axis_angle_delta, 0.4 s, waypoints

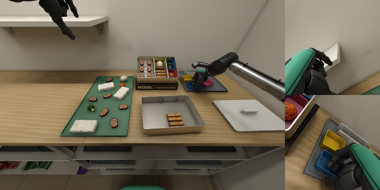R 632 -334 43, -1 0 -100, 99 -13 -1, 18, tips 15 30 124, 24 63 125, 6 63 125, -10 40 66, -21 39 60. L 535 219 362, 57 -1 -82, -82 0 -57, 48, tips 15 -4 124, 15 -90 125, 6 -44 74, -10 -40 66, -22 -39 59. Base. Head 0 34. Camera 153 -1 400, 74 0 -67, -1 -100 0

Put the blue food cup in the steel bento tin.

right position: 0.0 -0.1 -0.5; rotation: -0.11 -0.99 -0.01 0.1; gripper: 1.4; thumb: 0.0 0.4 0.0; index: 0.0 -0.3 0.0; middle: 0.0 -0.4 0.0; ring: 0.0 0.0 0.0; little: 0.0 0.0 0.0
left position: 0.0 0.0 0.0; gripper: 4.8; thumb: 0.0 0.0 0.0; index: 0.0 0.0 0.0; middle: 0.0 0.0 0.0; ring: 0.0 0.0 0.0; little: 0.0 0.0 0.0
base: 0.0 0.0 0.0
head: 0.1 -0.1
